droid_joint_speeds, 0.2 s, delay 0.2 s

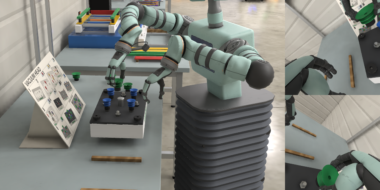R joints 120 22 -89 71 -111 68 -147, 557 139 238, -1 -1 -100, 87 49 -1, 34, tips 13 16 105, 20 62 105, 5 62 105. L joints 62 86 -35 128 100 -103 99, 471 291 218, 0 0 -100, -99 -17 0, 43, tips 13 -11 104, 20 -67 105, 5 -67 105. Torso joints 217. Base. Camera 1004 1497 750, -35 -86 -37, -93 38 0

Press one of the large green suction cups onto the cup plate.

[-0.19, -0.05, -0.01, -0.02, 0.02, -0.23, -0.24, 0.63, 0.000, 0.000, 0.000, 0.000, 0.000, 0.000, 0.000, 0.000, 0.000, -0.01, 0.01, 0.01, 0.00, 0.00, 0.01, -0.01, 0.47, 0.000, 0.000, 0.000, 0.000, 0.000, 0.000, 0.000, 0.000, 0.000, 0.000, 0.000, 0.000, 0.00]
